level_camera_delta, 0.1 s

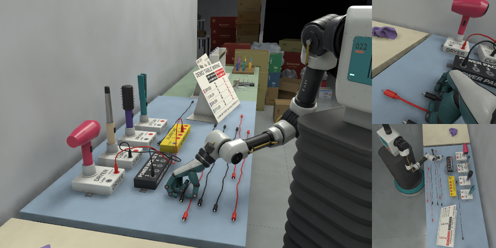R -15 582 881, -9 87 -48, -98 0 18, 14, tips 17 26 106, 17 67 108, 7 44 74, -10 41 66, -21 39 59. Base. Camera 1379, 0 34 94, 100 0 0

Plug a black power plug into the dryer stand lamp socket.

R501502500500500500501t500500500i500500500m500500500r500500500l500500500 B500500500
